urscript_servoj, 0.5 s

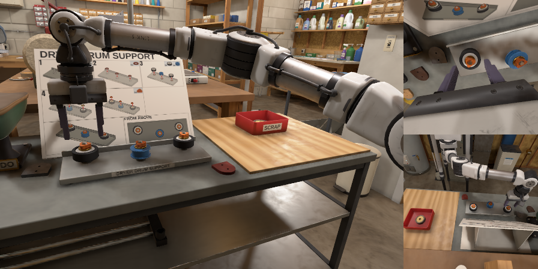R joints -14 104 -93 60 -76 95 -104, 697 456 894, 0 0 -100, -2 -100 0, 60. Torso joints 511. Base. Camera 82 455 1105, 84 -42 -35, -43 -90 4
servoj([-0.2468, 1.8235, -1.6206, 1.0550, -1.3273, 1.6516, -1.8117])
rq_move(115)
set_torso([0.511])
set_base([0.000, 0.000, 0.0000])

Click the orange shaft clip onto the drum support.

servoj([-0.2524, 1.8994, -1.5720, 1.0702, -1.2798, 1.7247, -1.7725])
